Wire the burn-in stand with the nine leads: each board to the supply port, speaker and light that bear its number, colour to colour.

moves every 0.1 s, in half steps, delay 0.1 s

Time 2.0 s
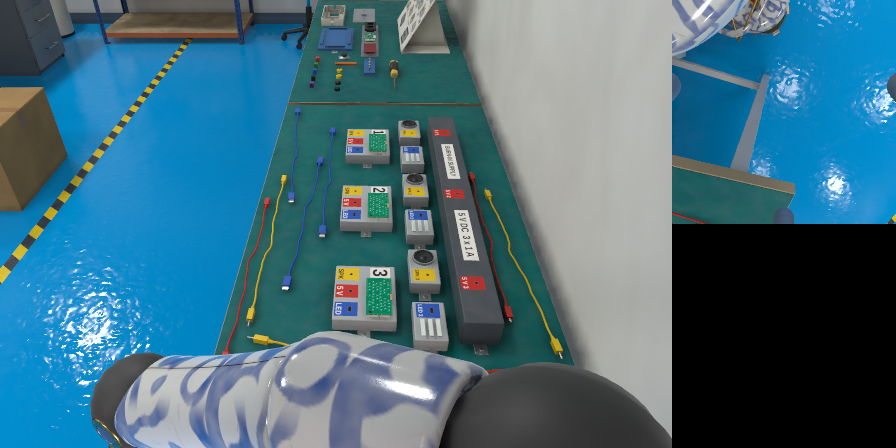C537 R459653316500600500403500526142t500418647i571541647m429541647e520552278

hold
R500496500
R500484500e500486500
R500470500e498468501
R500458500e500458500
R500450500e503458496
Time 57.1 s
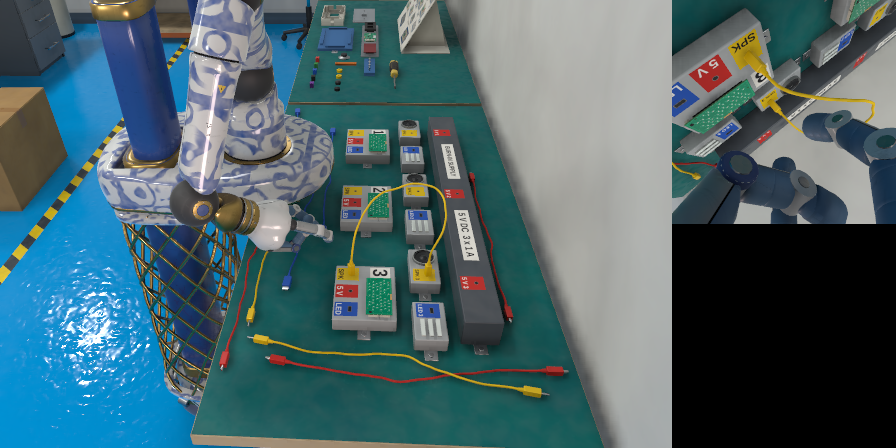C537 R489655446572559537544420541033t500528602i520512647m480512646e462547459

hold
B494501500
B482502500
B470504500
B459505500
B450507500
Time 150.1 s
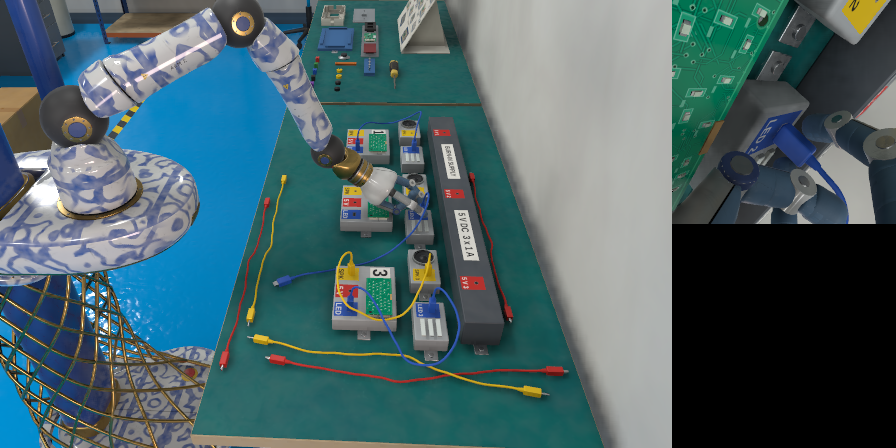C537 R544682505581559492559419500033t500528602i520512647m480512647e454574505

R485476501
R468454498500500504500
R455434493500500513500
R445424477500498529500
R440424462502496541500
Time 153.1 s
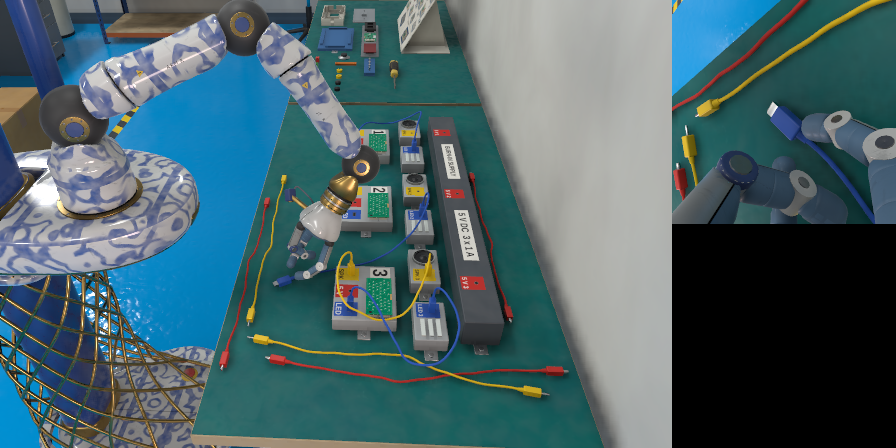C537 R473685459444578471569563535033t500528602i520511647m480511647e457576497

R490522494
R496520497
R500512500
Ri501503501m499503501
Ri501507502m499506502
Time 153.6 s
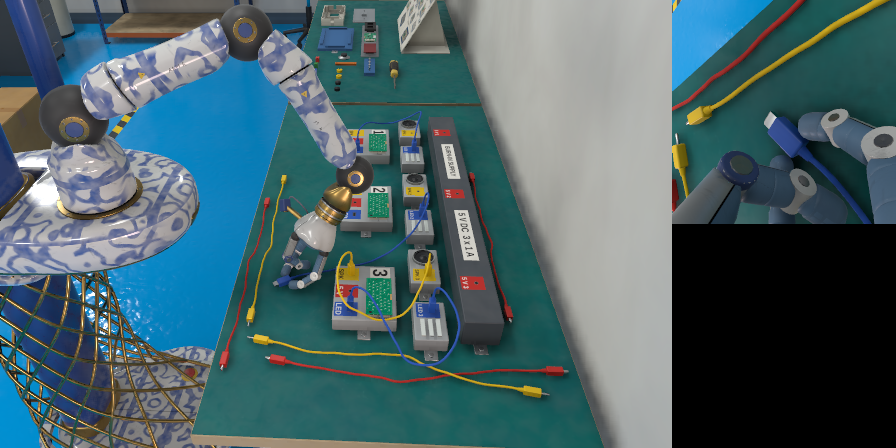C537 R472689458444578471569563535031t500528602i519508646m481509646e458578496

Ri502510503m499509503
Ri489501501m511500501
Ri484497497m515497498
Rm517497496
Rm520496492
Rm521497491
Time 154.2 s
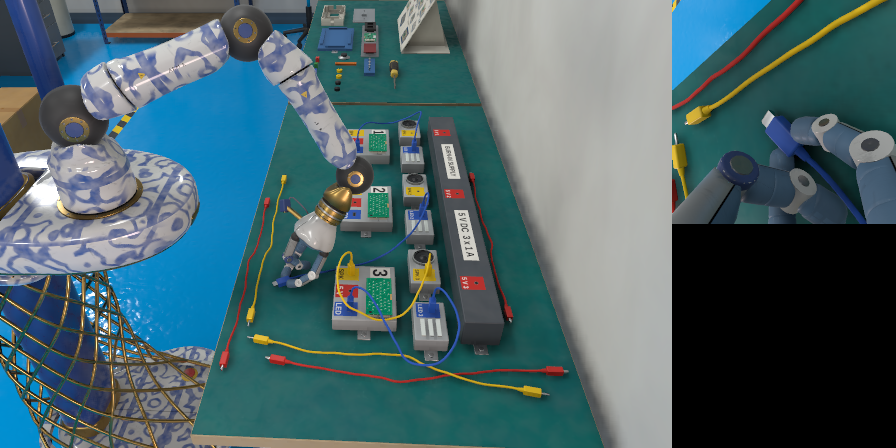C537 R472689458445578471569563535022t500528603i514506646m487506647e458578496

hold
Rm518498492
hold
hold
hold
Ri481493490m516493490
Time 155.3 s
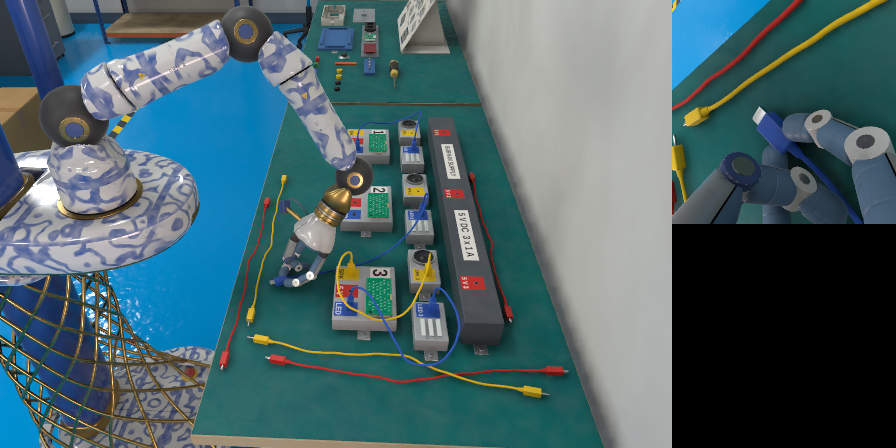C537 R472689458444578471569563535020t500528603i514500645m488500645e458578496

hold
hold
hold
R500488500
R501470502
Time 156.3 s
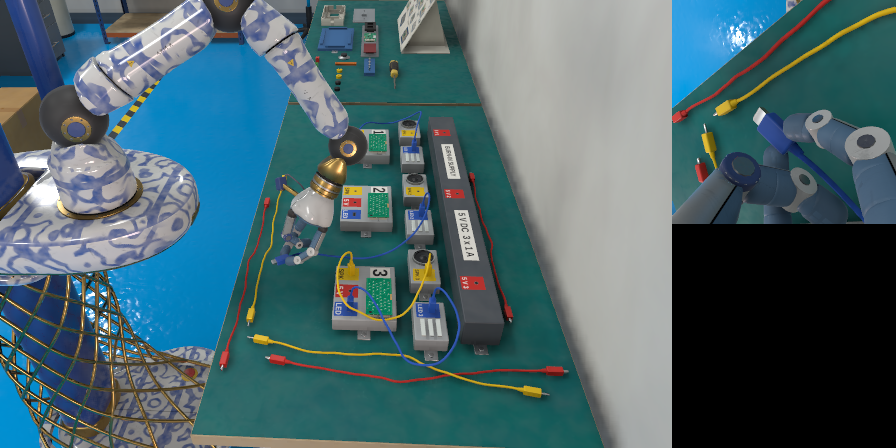C537 R474674461455584470578553534020t500528602i514500645m488500645e449562499

R532440549498508444500e412420524
R536458554499510443500
R537472555503510441500
R538484557506510442500
R538492557508510443500
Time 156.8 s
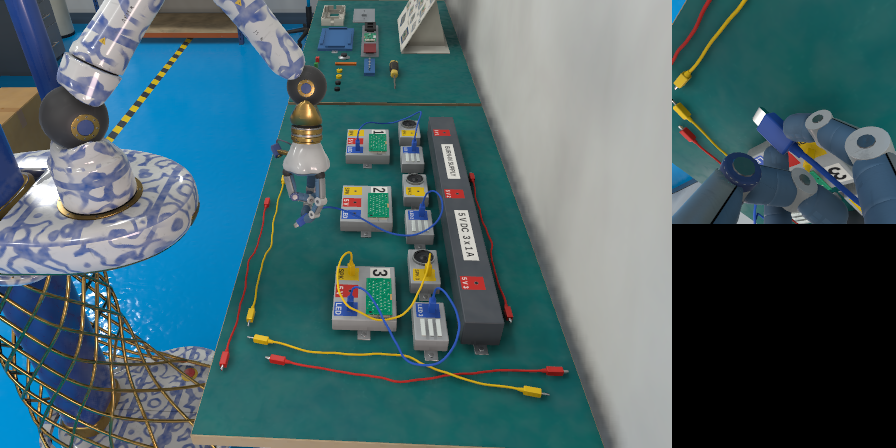C537 R485659476507596473597500525020t500528601i514500645m488500645e424541507

R539498559512510441500
R539502559514508440500
R542506560516506441500
R544512561518506445500
R545520563521506446500
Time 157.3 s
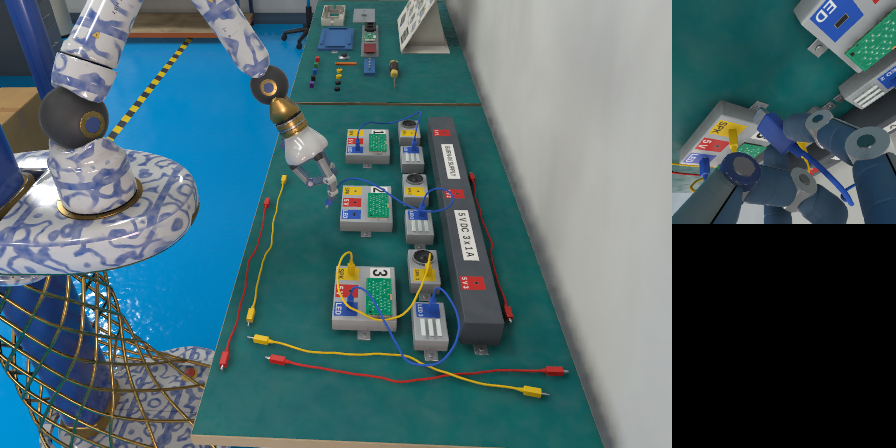C537 R497659493554582483584447512020t500528602i514500645m488500645e417542516

R545530563520504449500
R537548551519500456500
R526562536515498466500
R512556516509500482500
R502540504504500494500
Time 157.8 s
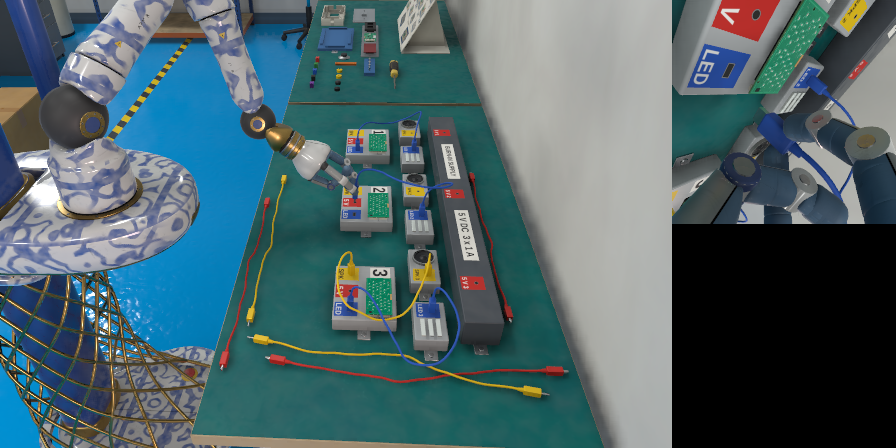C537 R507668506580559492559419499020t500528601i514500645m488500645e426557525

R497522499
R499508498
hold
hold
hold
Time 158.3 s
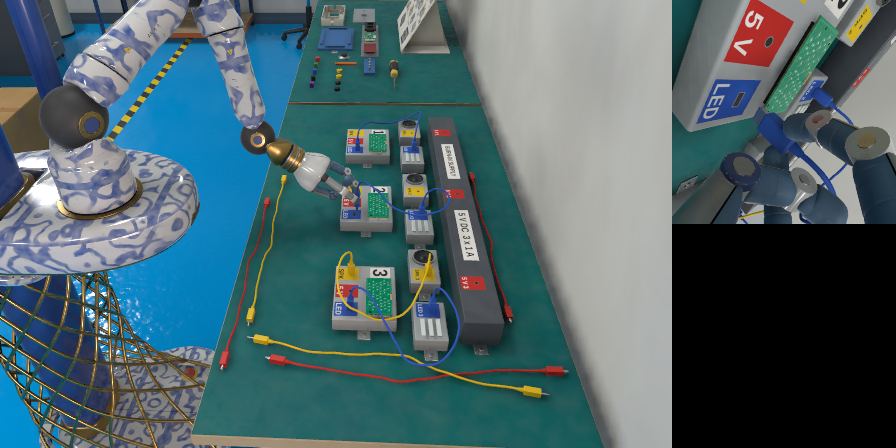C537 R507673506582557493557418498020t500528602i514500645m488500645e429562528

hold
hold
hold
hold
R494508501501500497500
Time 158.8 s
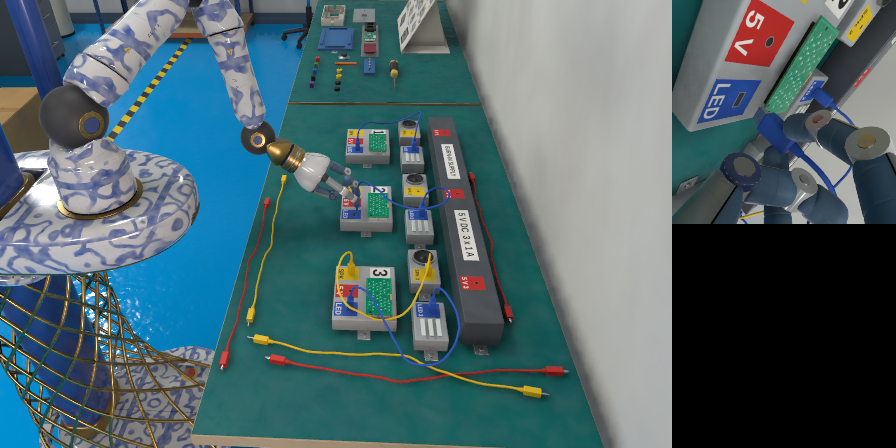C537 R507673506582557493557418498020t500528601i514500645m488500645e429562527

R487518502502498495500
R492518502500498496500
R497512499
R500510500
R500510500
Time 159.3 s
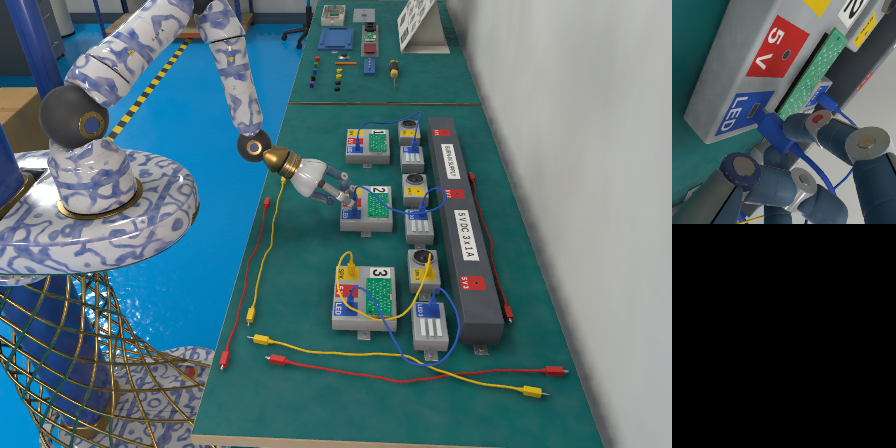C537 R506677507583555494555416498020t500528602i514500645m488500645e431567530

R500512500
R497516499
R497516499
R500518500
hold
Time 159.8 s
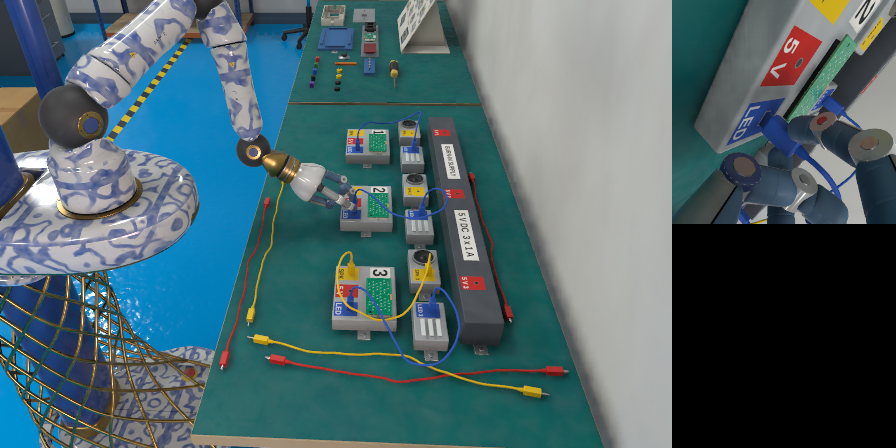C537 R505679507584554494554416498021t500528601i514504646m488504646e431569530

hold
hold
hold
hold
R498510501
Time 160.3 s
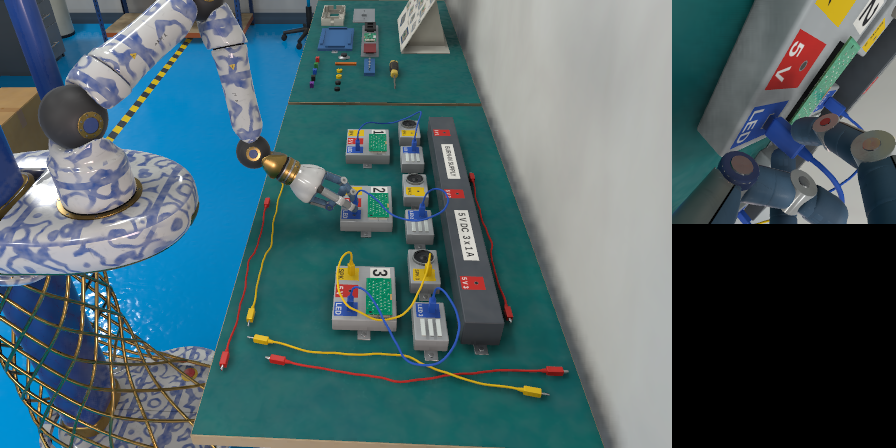C537 R505680506584554494554416498022t500528602i514506646m488506646e432570531

R496510502
R498512501
R501514502
R503516501
R502518499
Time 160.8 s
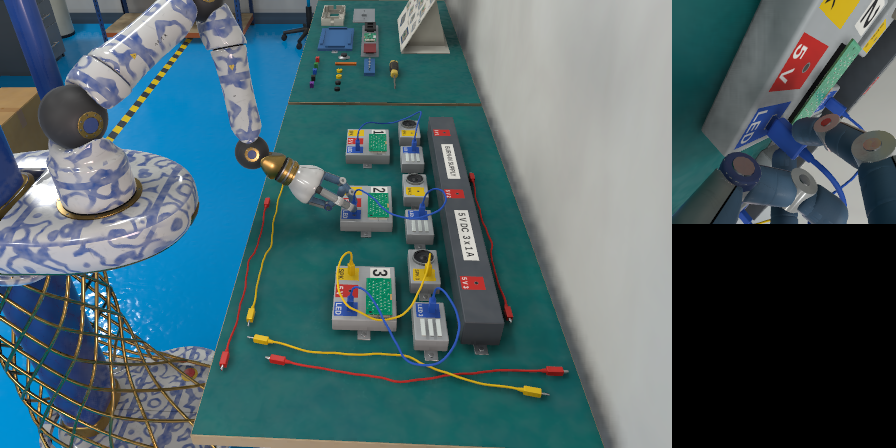C537 R504680507584554494554416498023t500528601i514507646m488508646e432570531

hold
hold
hold
hold
hold
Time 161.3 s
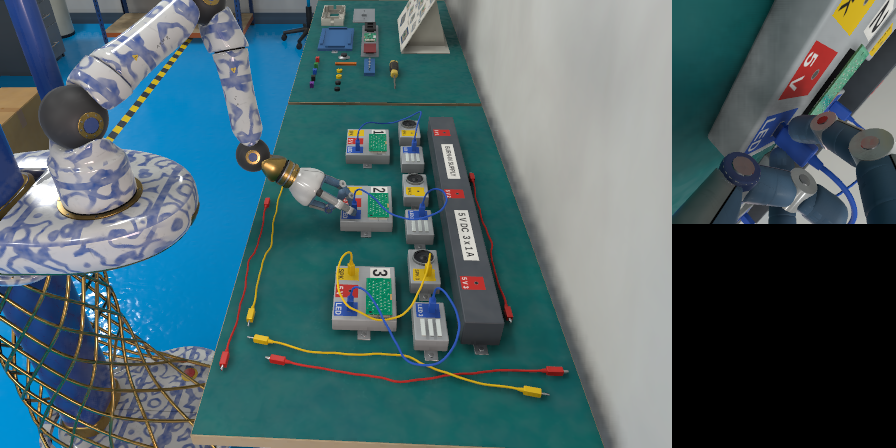C537 R505682507584554494554416498021t500528602i514504646m488505646e432572531

Ri501502499m499502499
Ri510506500m491506499
Ri509506498m491506498
Rt500500501i510506498m490505498
Ri502503501m495503501
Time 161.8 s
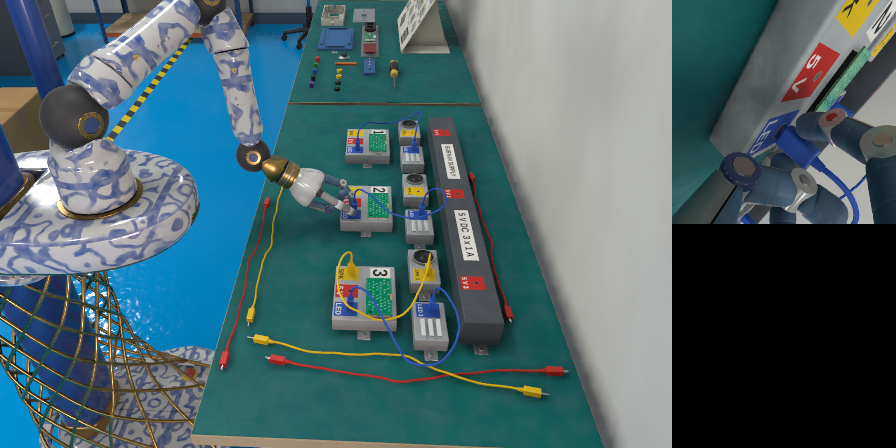C537 R505682507583555494555416498032t500528602i522509644m481510644e432572531

Ri498501503m499501503
Ri496500502m502500503
Ri496500501
hold
hold
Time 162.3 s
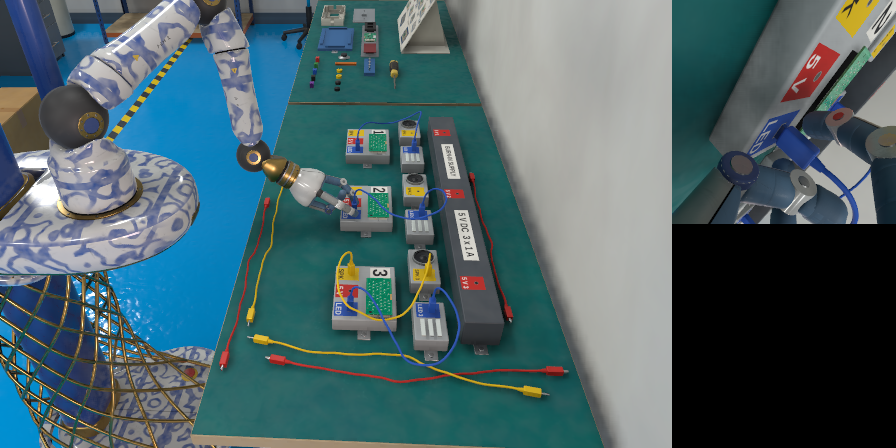C537 R505682507583555494555416498034t500528602i521511646m479511647e432572531

R501486502501500502500m501500500
R501474502500500504500
R500468500501500506500
R500470500501500506500
R502482499
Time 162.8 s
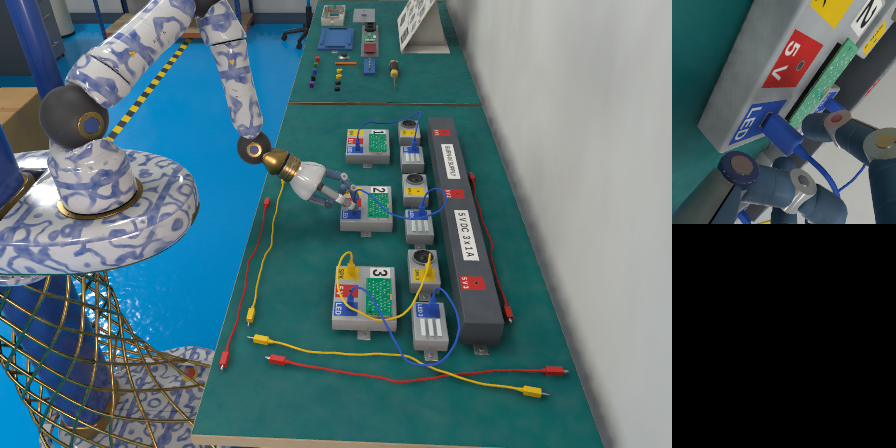C537 R505678507582557494557418498033t500528603i520511647m480511647e431566529

hold
hold
hold
Ri492496500m508495500
Ri485492496m515492496
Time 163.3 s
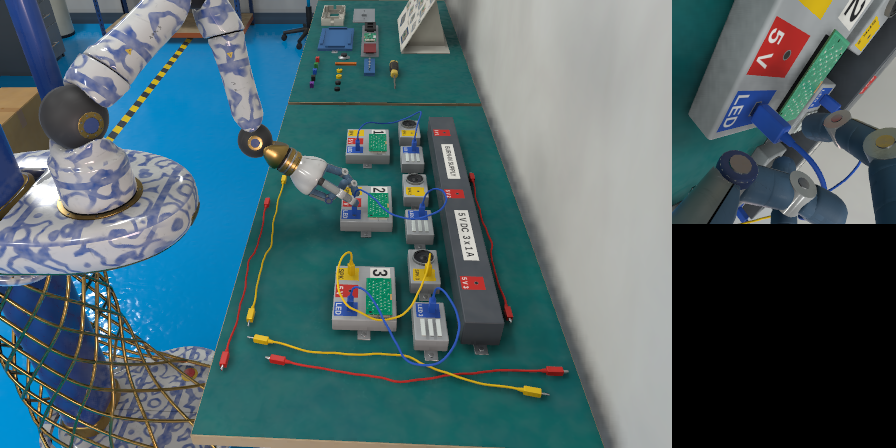C537 R505676507581558494558419498031t500528603i519511647m481511647e430563527

Ri485491495m515491495
Ri486492494m514492494
Ri487492493m513493493
Ri484492491m516492491
Rm515494492
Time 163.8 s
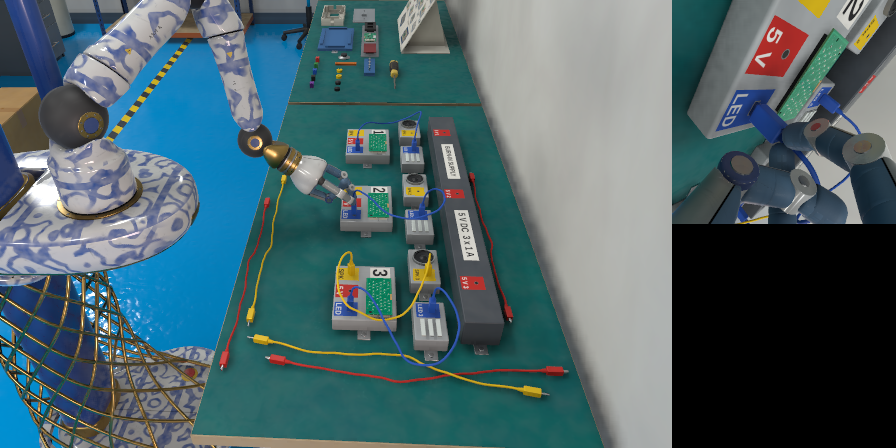C537 R505675507581558494558419498014t500528603i508503644m492502644e430563527

Ri485495492
Rt500500499
hold
hold
R500510500
R500516500
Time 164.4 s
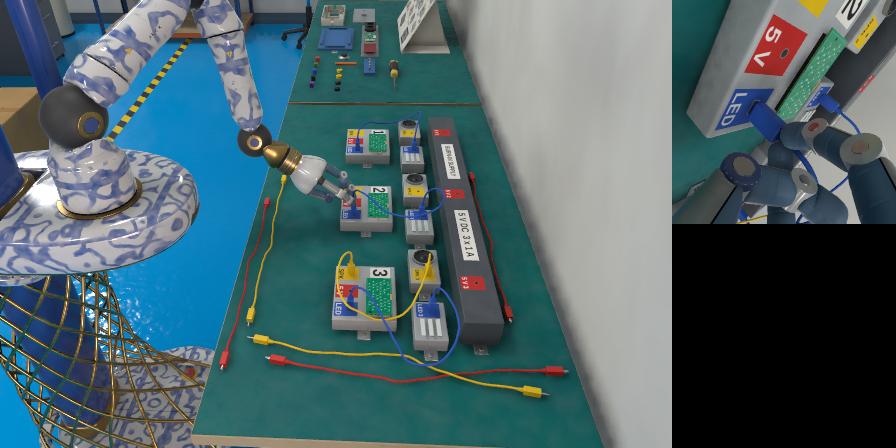C537 R505675507581558494558418498013t500528602i508502645m492502645e430563528

R499520498
R501522497
R502522499t500500501i485491490m515491490
R500520500i485492491m515492491
R497530499t500500499
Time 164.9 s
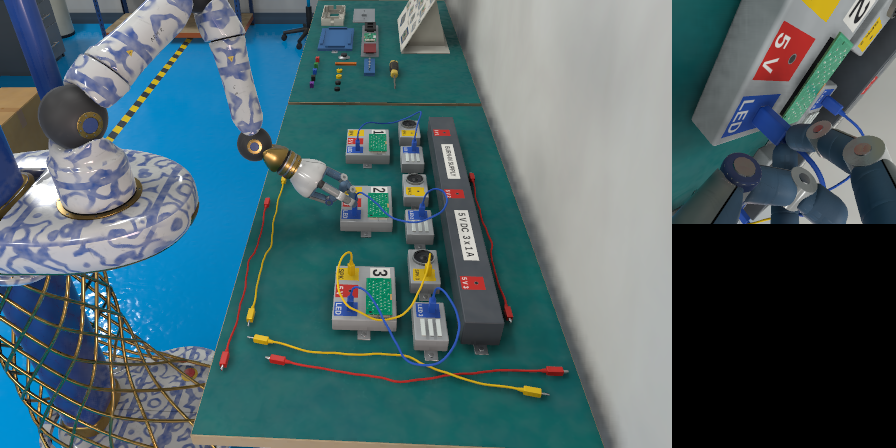C537 R505677507582557494557418498016t500528602i508506646m492506646e431565528

R497540499
R499536498i485488490
hold
hold
R508514498
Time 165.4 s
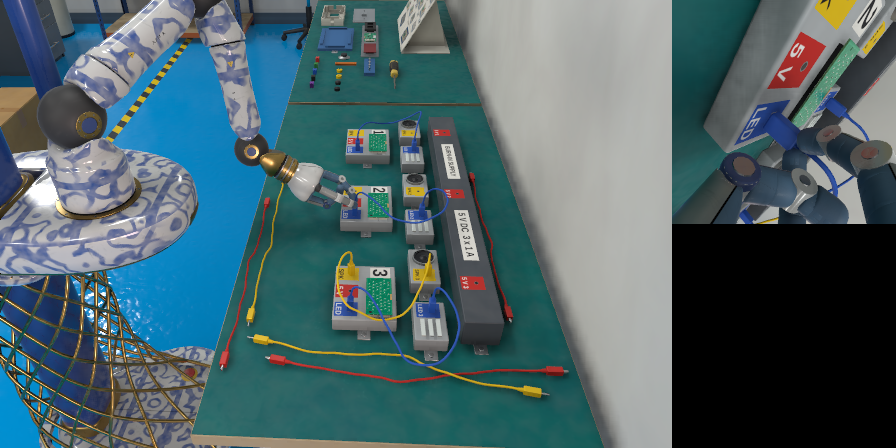C537 R504679507583556494556417498025t500528601i508515647m491514647e432568530

R511502499
R511496499
R506494499
R502498499t500500502i485491491m516492491
Ri484494491m516495491
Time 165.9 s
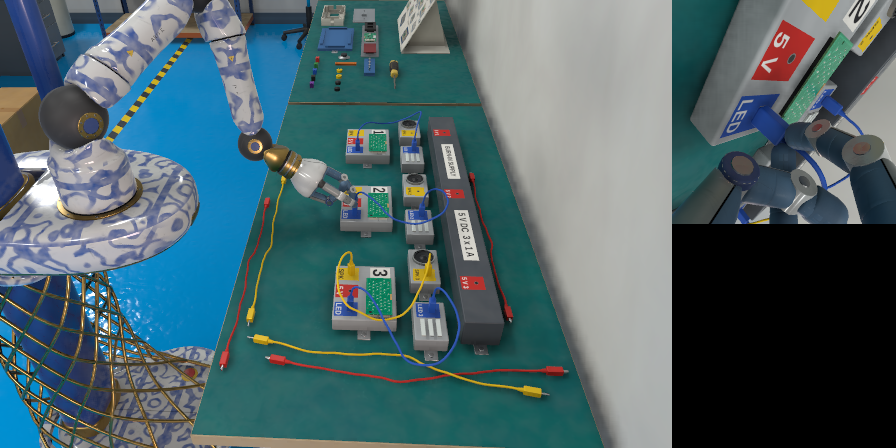C537 R505677507582558494558418498015t500528601i508504646m492503646e431565528

Rt500501500i484496491
Rt500500499
hold
Ri510505499m490506499
hold
Rt500500501i510505499m490505499
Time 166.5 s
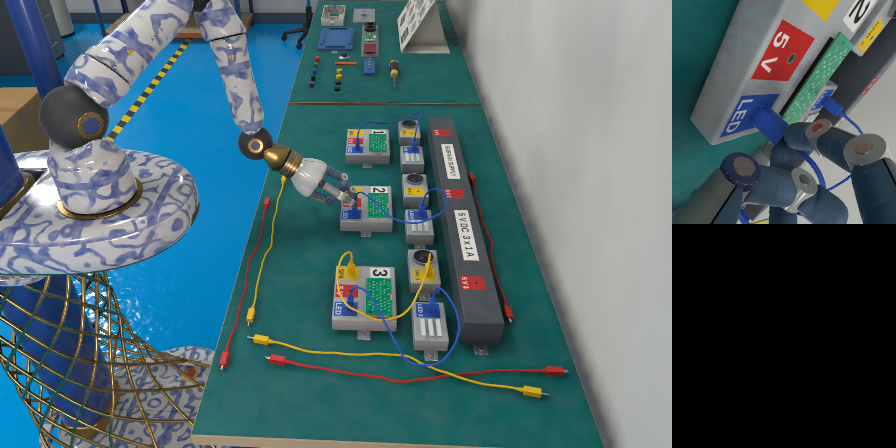C537 R505677507581558494558419498022t500528601i513506644m487507644e431565528

Ri511507501m489506501
Ri505504502m495503502
Ri502502502m498502502
Rm501500501
hold
Ri499500500
hold
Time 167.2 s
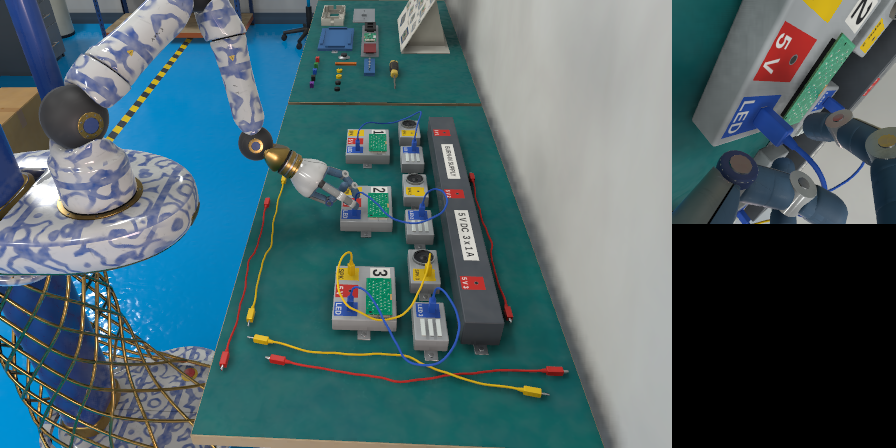C537 R505677507581558494558419498034t500528602i520512646m480511646e431565528

hold
R491492500e487494506
R480480500
R461464503
R447448505504502503500
R449440509514506516500
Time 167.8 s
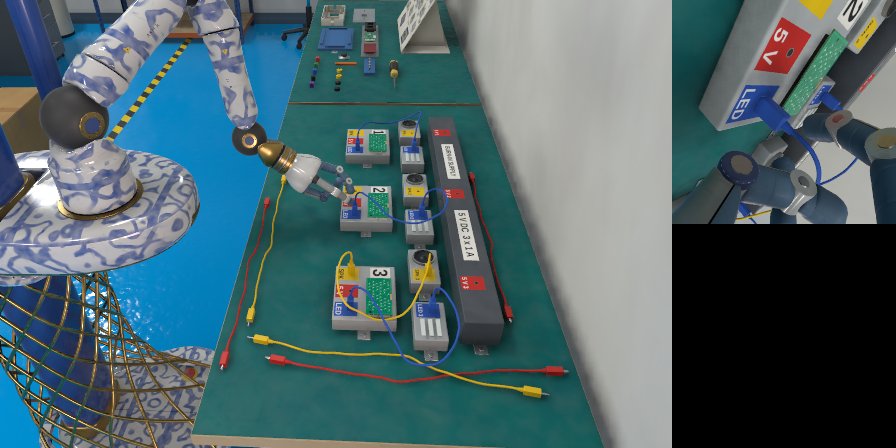C537 R501673507581558494558419498034t500528602i520512646m480511646e427560528

R463440506527510529500
R488444508536514538500
R511448508538516544500
R521452508537518546500
R525456506534518548500
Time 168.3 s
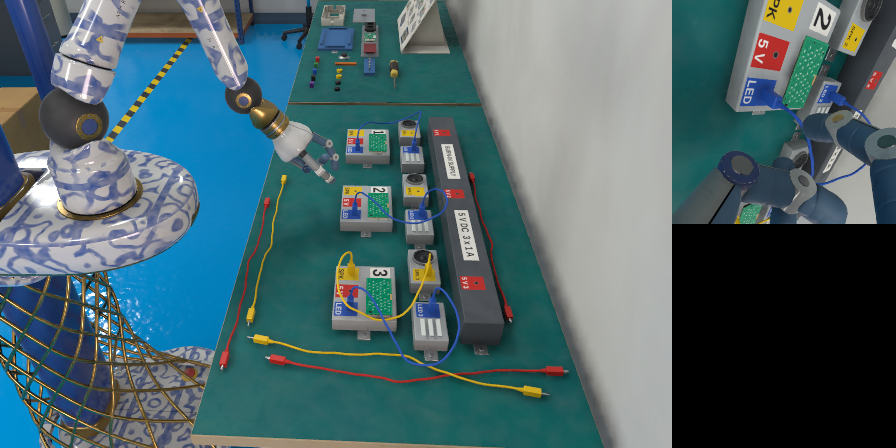C537 R493657510559581506578445470033t500528602i520512646m480511646e418534498

R527456505530520550500
R527454505528522551500
R526456508527524552500
R527456510525524552500
R527454510520524552500
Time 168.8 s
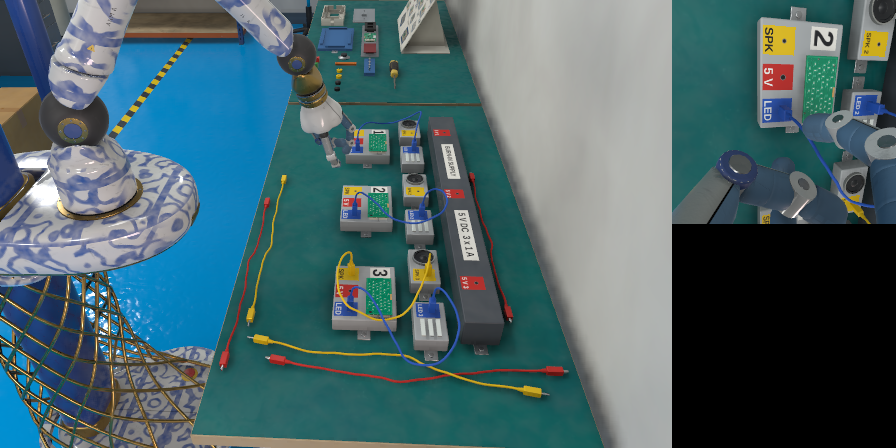C537 R499646512520596520583494445033t500528602i520512646m480511646e427535484

R528452509516524552500
R528452509511522548500
R529454510507516539500
R521462508504510522500
R513472505
